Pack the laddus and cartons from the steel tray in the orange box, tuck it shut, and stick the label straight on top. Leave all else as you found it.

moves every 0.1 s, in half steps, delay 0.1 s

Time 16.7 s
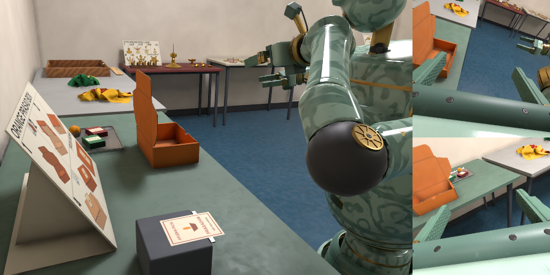C520 R558556576402520505505498600110e653579524 L537522452466527590593492537110e542539339

hold
R502494499e506490500 L502492499e499502504
R504478501e515468501 L504478501e504500511
R504462501501500502500e523448505 L506460500501500502500e511488515
R504450501e525440511 L506448500e513478515
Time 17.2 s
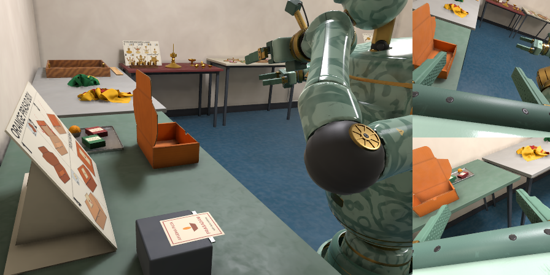C520 R559553576402519505505498600110e655576525 L538519452466527590593492537110e542539340

R502448499e521440514 L503448501e511474515
R497454499e519446513 L496456501e514474510
R497466499e516450510 L496466499e518480504
R499480498499500498500e512462504 L497484499499500498500e516494503
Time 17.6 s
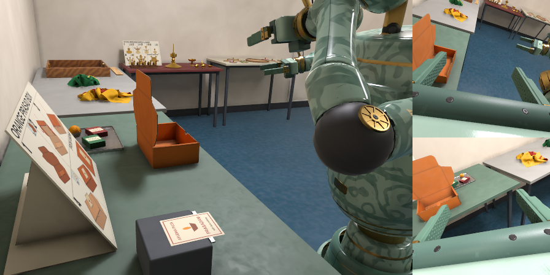C520 R559543576402519505505497600110e659564527 L538509452466527590593493537110e545534343

R499494498e507482502 L497496499e508504504
Re502496499 Le501504502
hold
hold
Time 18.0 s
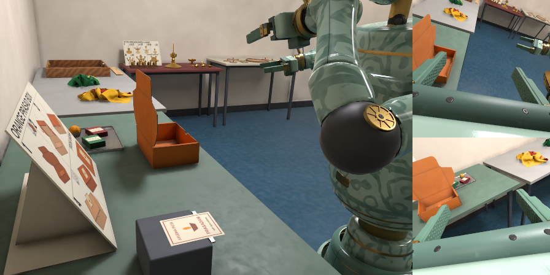C520 R558542576402520505504498600110e661559528 L537508452466528590593492537110e547534343

R486510490501496502491 L491506490494502500460
R463526478503492501500 L472516480484504501460
R440540465504488501500 L453528465475506502460
R426550455504486501500 L441536456469508502460
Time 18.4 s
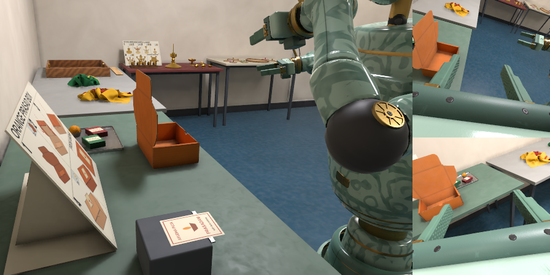C520 R553545573402519502501496600101e659561529 L533510449468534588593496536069e548533341

R420554449504486501500 L437540449465512501468
R419554447504486499500 L436540445465514501500
R419552447503488497500 L435540444465516501500
R419550445502488493500 L435540444466516501500
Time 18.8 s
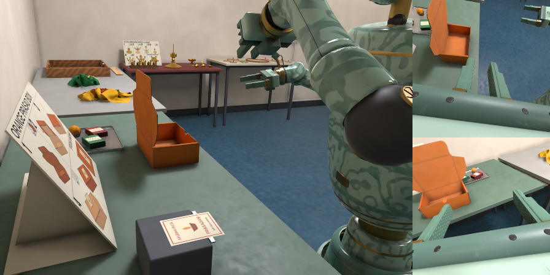C520 R536557563402519492491493599101e652566534 L520519438475555580596504527024e551527335

R417548441503488491500 L435538444467518502500
R420546438504488488500 L435538444469518502500
R425544432503488484500 L436538441469520502500
R427542425501486478500 L436538441469520502500
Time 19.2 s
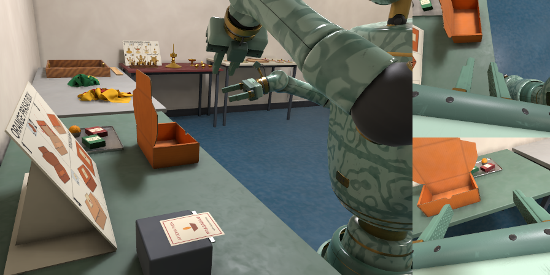C520 R518567550405526484482492598101e642567544 L506527426485572568599509513024e551521334

R429538420501488472500 L438538440471520501500
R433534419504490467500 L438538440471520501500
R438526413503492463500 L438538438472520503500
R443518411504494461500 L438536438472520503500
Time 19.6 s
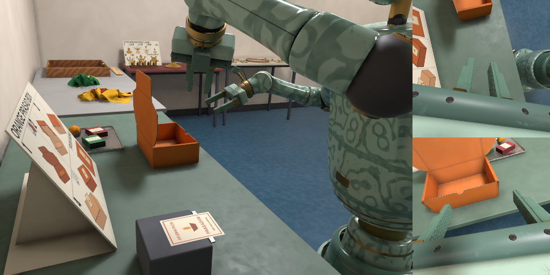C520 R502575531415548476471496596101e617566559 L491536412495586551599510493024e548512340

R458510411505496456500 L441534442473518502500
R473506412508500455500e344392558 L444532445474518504500
R490500432510502461500e366368546 L455526454478514505500
R505492458509504470500e408386526 L468518466484510503500
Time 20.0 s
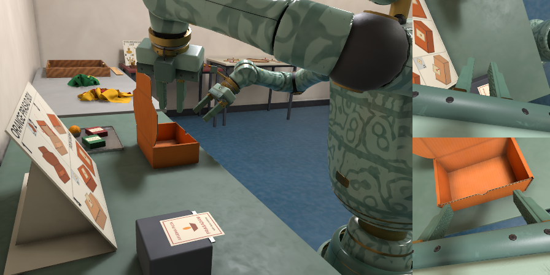C520 R495577514431569478470500595101e593554568 L481543401499593538598510480024e545508347

R515488474507504477500e439434506 L478514478489508504500
R515486476508502480500e448486490 L481512481489508504500
R514488472508500480500e449522479 L480514477491506503500
R515486468510500480500e439532469 L477512476490506501500
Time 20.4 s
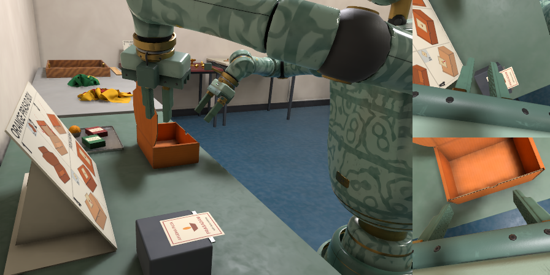C520 R497575508443580484472499596101e578540570 L476546396499595530596509474024e543507354

R518484467516502478500e429526464 L479512475488506502500
R518484471516502480500 L482510478491506503500
R510490484 L489506487494504502500
R504496494
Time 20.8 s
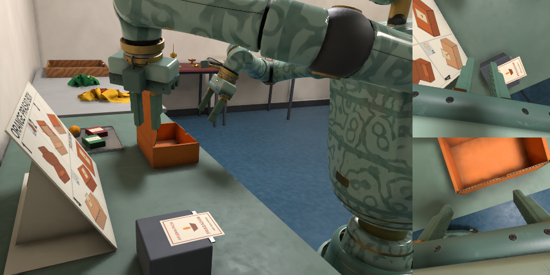C520 R500572501455589493472494596101e564545564 L472548391499597524595508469024e542506360

hold
hold
L502498499
hold
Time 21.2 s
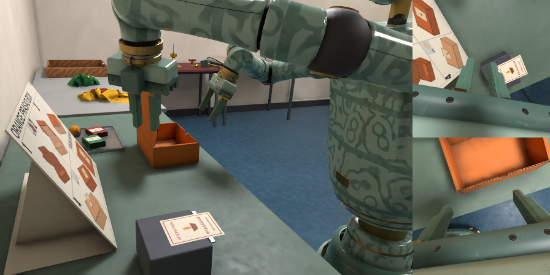C520 R500572501455589493472494596101e563545563 L471549391499597523595508469024e541506361

B500498501
B500495503
B499490506
B499485509
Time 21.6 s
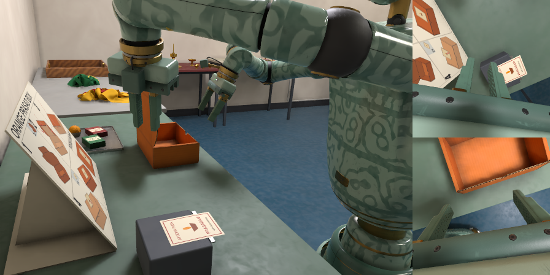C520 R500572501455589493472494596101e562545563 L472548391499597523595508469024e542506362

B499480511
B499475514
B498471517
B498467519
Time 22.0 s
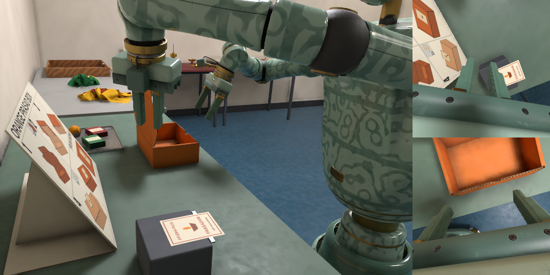C520 R496572506456589491467494594101e556545571 L473548395498597523596508473024e544506369

B498462521
B498458524
B498455526
B498452527
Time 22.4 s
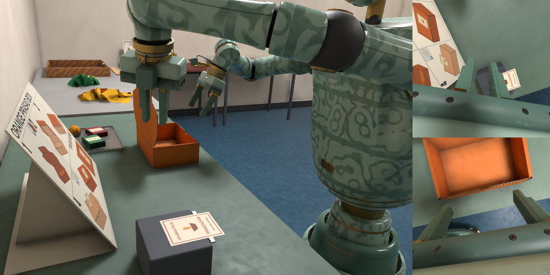C520 R490572514456589488461494592101e545545583 L474548402496597523598508480024e547506380

B498449529
B497446531
B497443532
B498442533
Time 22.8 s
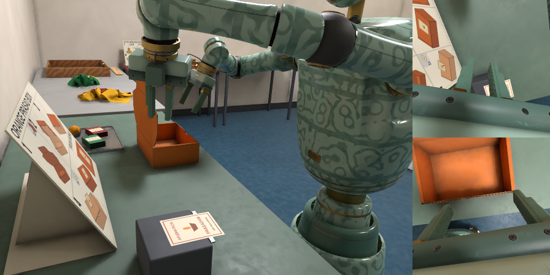C520 R483572523457589484454494589101e534545594 L476548409495597523599508488024e550506391

B498440535
B498438535
B497437536
B497437536
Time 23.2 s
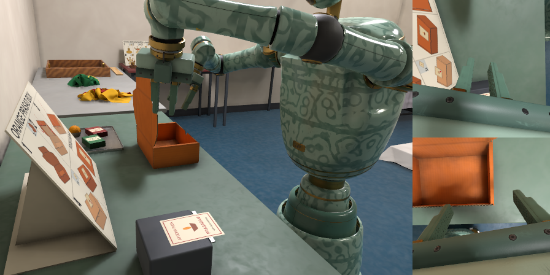C520 R472572533459589480445494584101e516545608 L476548419492597522600508498024e552506408

B498437536
B498437536
B498437536
B497438535
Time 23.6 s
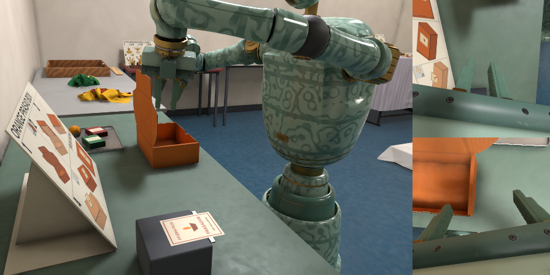C520 R460572542462589476437494577101e496545621 L476549429490597521599508508024e552506427

B497439534
B498442533
B498444533
B498446531
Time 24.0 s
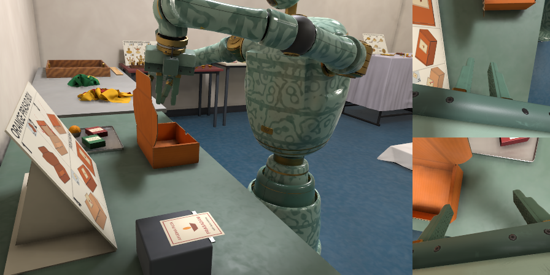C520 R447572549464589472429494571101e475545632 L475548439488597520598508518024e551506444

B498448530
B498451528
B497454526
B498458524
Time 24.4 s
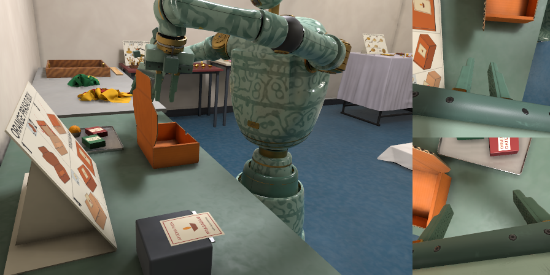C520 R436572554467589469424494564101e456545640 L473548447486597519596508526024e548506459

B498462522
B498466519
B498471516
B499475514
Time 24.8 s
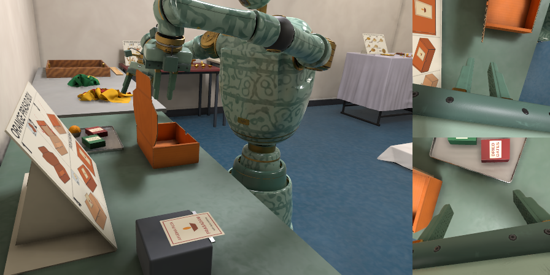C520 R428572558469589467420494559101e441545644 L471548453485597518594508532024e545506470

B499479512
B499484509
B499489506
R502498499 B500494504
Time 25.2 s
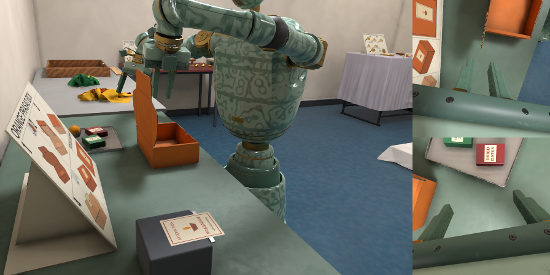C520 R423572559470589466418494557101e432545647 L470548456485597517593508535024e543506477

hold
hold
hold
hold
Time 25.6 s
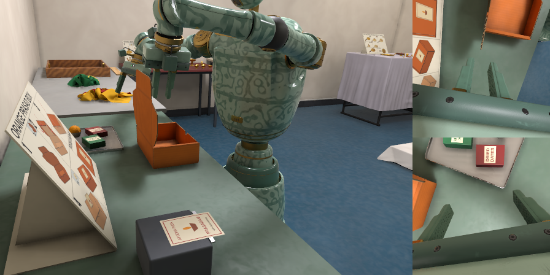C520 R423572559470589466418494556101e432545646 L470549456485597518593508536024e543506477

hold
hold
R487506492499502492500
R468514479497504484500
R446524463497510478500
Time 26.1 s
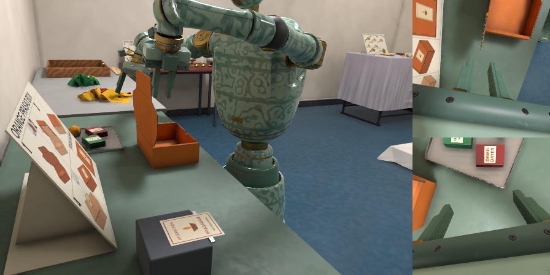C520 R422572558472590466418495557101e432545646 L470548456485597517593508536024e543506477

R427534452499518479500
R418540449504522486500e484510432
R420540455506522494500e481490435
R439530469509518503500e484482451
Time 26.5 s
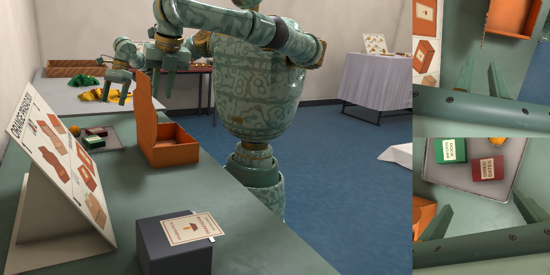C520 R406581548482594470426507567101e429549632 L470549456485597517593508536024e543506477

R465520482510514511500e489484468
R485508494506508511500e496490487
hold
hold
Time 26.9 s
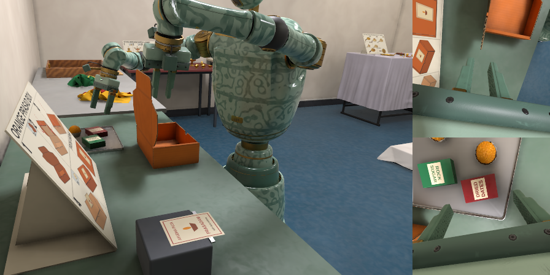C520 R399584544476594477432500573101e427547627 L470548456485597517593508536024e543506477

hold
R498518494e499502498
R499540490500502500500e500504494
R498558486
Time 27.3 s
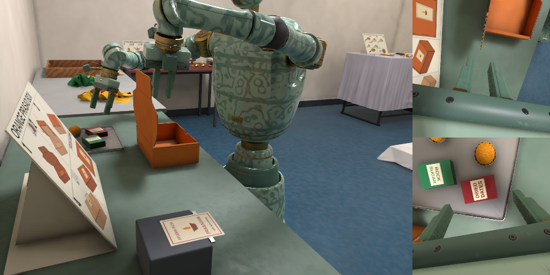C520 R399586544475594477432500573101e427547627 L470548456485597518593508536024e543506477

R497564484
R498562486e508524487
R496552489e503512491
R497540492e502508493
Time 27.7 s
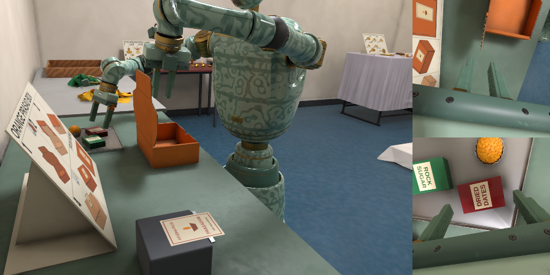C520 R398599541475594477432500574101e429551624 L470548456485597517593508536024e543506477

R499528496
R500514500
hold
hold
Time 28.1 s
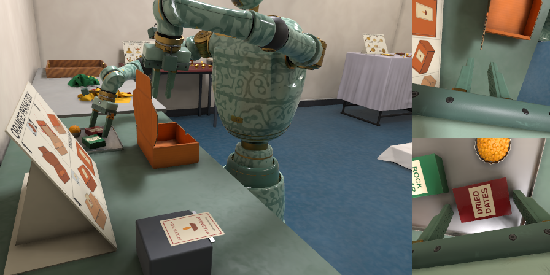C520 R397606540475594477432500574101e429552623 L470548456485597518593508536024e543506477

hold
hold
hold
R501496502
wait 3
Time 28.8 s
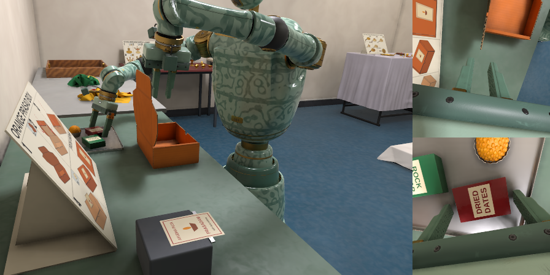C520 R397605540475594477432500574101e429552623 L470548456485597518593508536024e543507477

R500498500500500500475
hold
hold
hold
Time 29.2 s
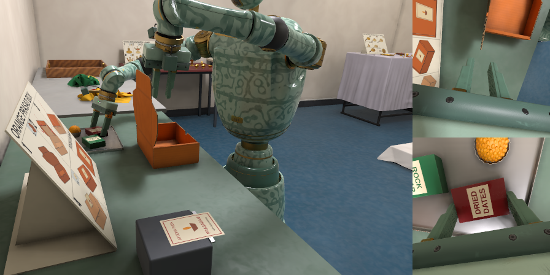C520 R397605540475594477432500574080e429552623 L470548456485597518593508536024e543507477

R503488501
R503470501500500500496
R513454506499498498500
R534448514502496493500
R563450524503494491500
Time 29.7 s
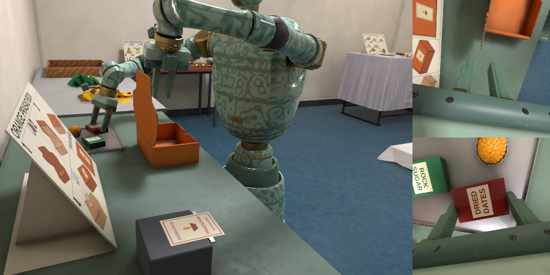C520 R398600540475594477432500573080e428550624 L470548456485597518593508536024e543506477

R588458532504492488500
R608464534504492488500
R619468528501494489500
R623470514499498490500
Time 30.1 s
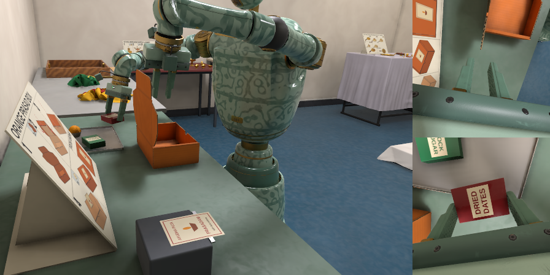C520 R415591546483596478429503570080e427545631 L470548456485597518593508536024e543507477

R622470493497502491500
R617470472496506493500
R611470453496508495500
R604472438499510498500e491482389
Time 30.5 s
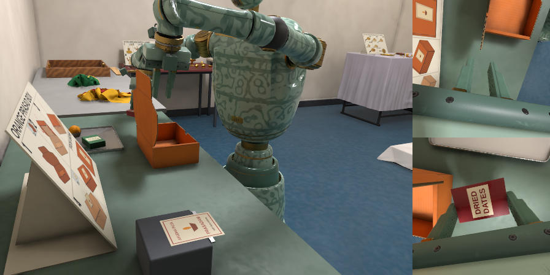C520 R439585546487596476430509571080e427546627 L470548456485597518593508536024e543507477

R597476430504514501500e494452367
R580486423508520504500e504438360
R557500418508526506500e520440363
R529514417506530511500e531444378
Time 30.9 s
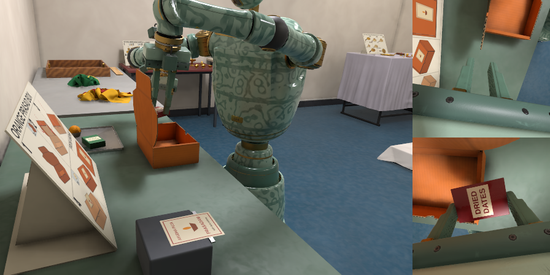C520 R461581529483597481440505580080e428535594 L470548456485597518593508536024e543506477

R501524415499530517500e536452400
R487524428496526518500e532464426
R483518449492520515500e524474452
R486510471493512511500e515484474
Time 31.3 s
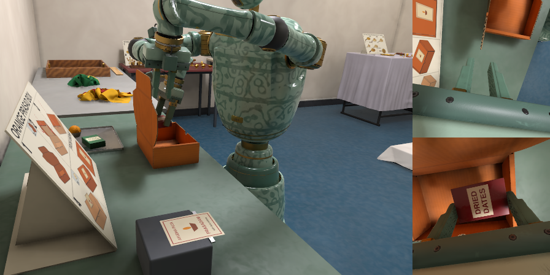C520 R462585514471595487455499590080e434528579 L470548456485597518593508536024e543506477

R492504490496504506500e506492492
hold
hold
hold
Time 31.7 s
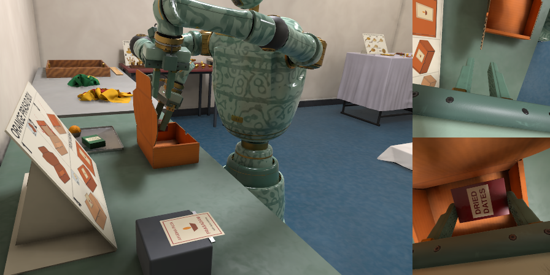C520 R460586510465593485460500592080e436526576 L470548456485597517593508536024e543506477

hold
R495516497e500504500
R490536495e501504497
R488554496e503506495
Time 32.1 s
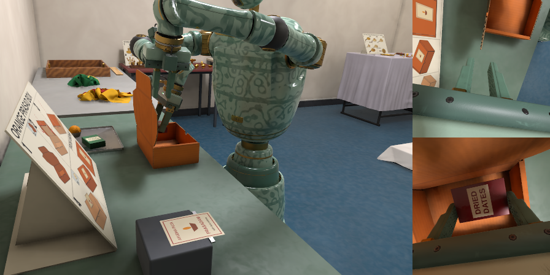C520 R459589510465593485460500592080e436526576 L470548456485597517593508536024e543506477

R492560496e504516494
R497556499e505524496
R501548502e505520496
R501536502e503510497
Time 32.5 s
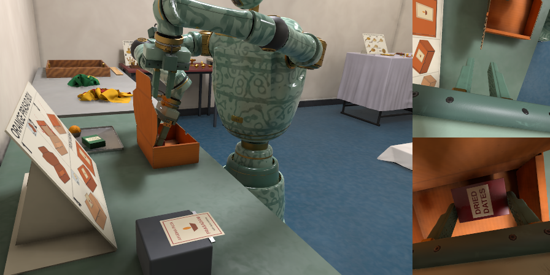C520 R458601509465593485460500592080e437530575 L470548456485597517593508536024e543506477

R501524502e504506494
R500510500e501500497
Re500498500
hold
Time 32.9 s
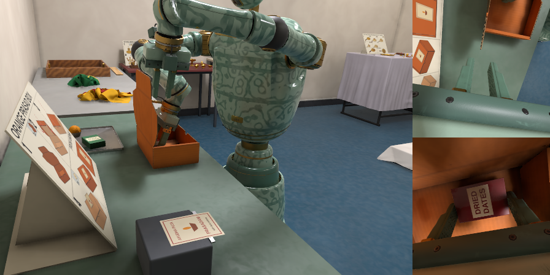C520 R457605509465593485460500592080e438531574 L470548456485597517593508536024e543506477

hold
R500498500
hold
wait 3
R503500501500500500510
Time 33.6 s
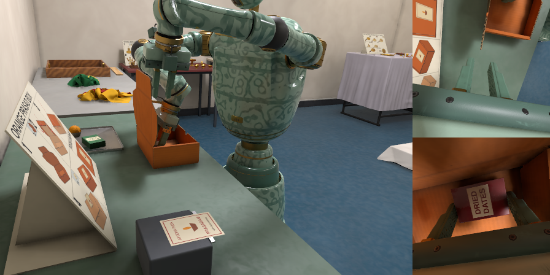C520 R457605509465593485460500592080e438531574 L470548456485597518593508536024e543506477

R503500501500500500509
R503502503
hold
hold
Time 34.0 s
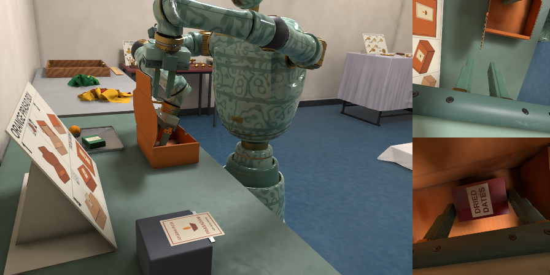C520 R458606509465593485460500592089e438531574 L470548456485597518593508536024e543506477

R500498500
R500490500
R500472500
R501448502499498503500
R504420505497494509500
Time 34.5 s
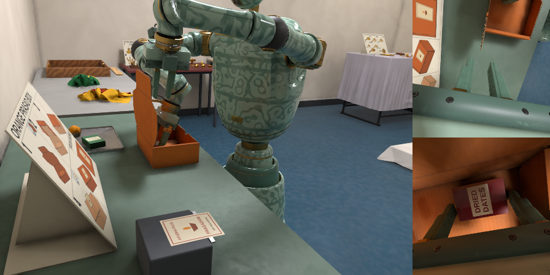C520 R458602509465593485460500592089e437527574 L470548456485597518593508536024e543506477

R504398513496490512500
R498388532496488512500
R484390554497486505500
R468398569499486496500
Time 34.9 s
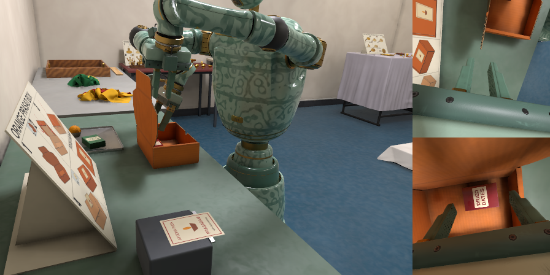C520 R458581514460589479453500588089e433512581 L470548455485597518593508536024e543506477

R454408576501486489500
R443418576499486485500
R435424570497488484500
R425430559494492483500
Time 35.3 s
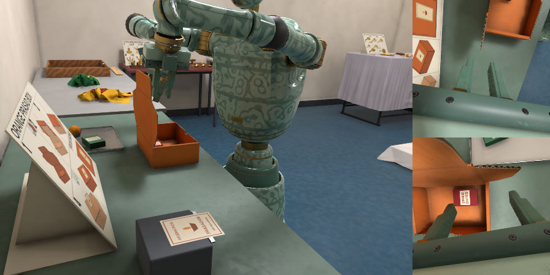C520 R449564527468591474445504583089e427506601 L470548456485597518593508536024e543506477

R417442542493492485500
R415466517494494489500
R418496493
R418530468502500499500
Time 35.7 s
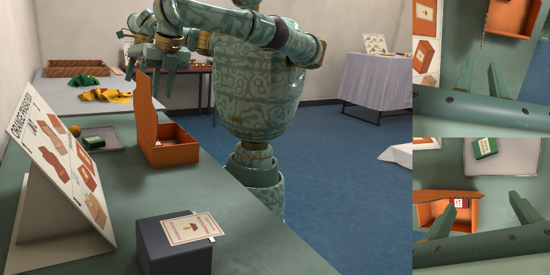C520 R432552536479592468441514579089e425507623 L470548456485597517593508536024e543506477

R420558449505500503500
R426580442508500506500e496524432
R436590441509498508500e500526424
R448596445509496510500
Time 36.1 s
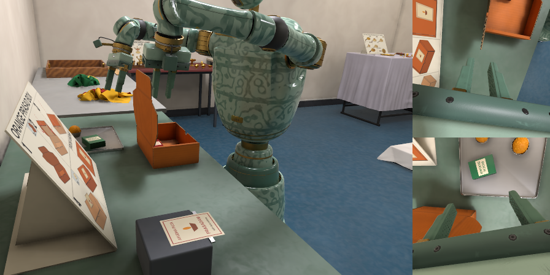C520 R416563527479594472440511579089e424511615 L470548456485597517593508536024e543506477

R460592454509496510500
R472572467508496510500
R484548482504498507500
R496522493
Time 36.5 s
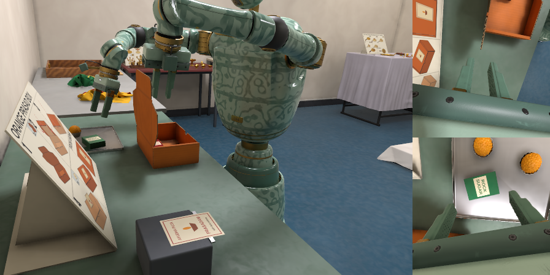C520 R406581517475594478438502578089e425518601 L470549455485597517593508536024e543506477

R499506498
hold
hold
hold
R499518498500500500513
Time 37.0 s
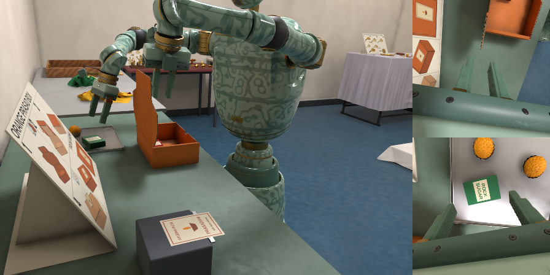C520 R405584516474594478437500578089e426520599 L470548456485597518593508536024e543506477

R499538496
R496558493500498500500
R493566492
R496562493
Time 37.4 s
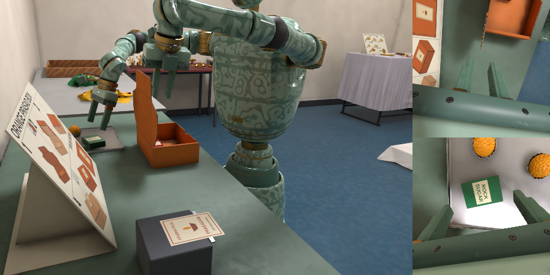C520 R405591515474594478437500578102e426524597 L470548456485597518593508536024e543506477

R496550495
R496536495
R497526497
R498514501
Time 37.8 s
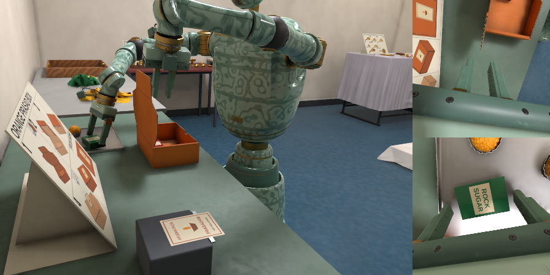C520 R403603514474594478437500578102e427531594 L470548456485597517593508536024e543506477

hold
hold
hold
R502498499500500500475
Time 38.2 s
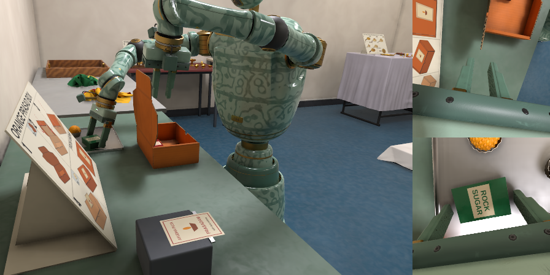C520 R403605514474594478437500578102e428532594 L470548456485597518593508536024e543506477

hold
hold
hold
R501486502
R501466502500500500496
